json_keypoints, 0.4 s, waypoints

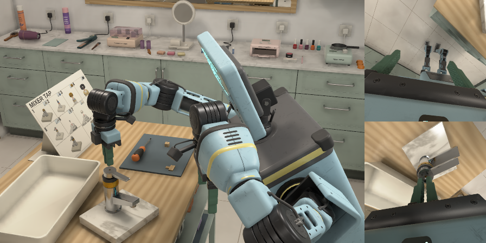R 570 -155 1083, 0 0 -100, -44 90 0, 7. L 324 208 1182, 0 0 -100, 0 -100 0, 110. Base. Camera 516 1082 1825, -13 -89 -45, -99 16 -1
{"right": {"points": [570.3, -154.8, 1203.2, 576.1, -167.2, 1083.2, 563.9, -142.7, 1083.2]}, "left": {"points": [324.5, 208.4, 1301.9, 324.5, 143.2, 1182.1, 324.4, 273.2, 1181.8]}, "base": [0.0, 0.0, 0.000]}

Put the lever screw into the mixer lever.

{"right": {"points": [571.8, -153.3, 1201.6, 576.5, -162.5, 1081.6, 567.0, -144.4, 1081.6]}, "left": {"points": [324.5, 208.2, 1301.9, 324.4, 142.9, 1182.1, 324.4, 272.9, 1181.8]}, "base": [0.1, 0.1, 0.000]}
